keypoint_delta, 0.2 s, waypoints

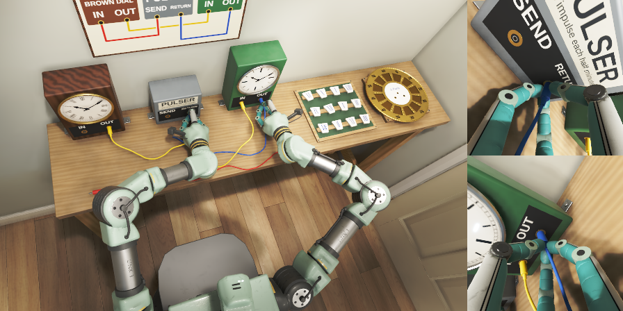R 248 948 663, -29 34 90, 10 94 -33, 0, tips 0 -9 142, 3 8 146, -4 6 145. L -13 953 600, -22 34 91, -8 -94 33, 5, tips 0 15 143, 5 -7 146, -6 -6 146. Base. Camera 995, 13 89 43, 99 -14 0

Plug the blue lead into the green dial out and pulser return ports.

R499500503500499500502507497t500510495i485485488m517487488 L499500503497498501498506497t500490496i484514487m517513487 B500500500
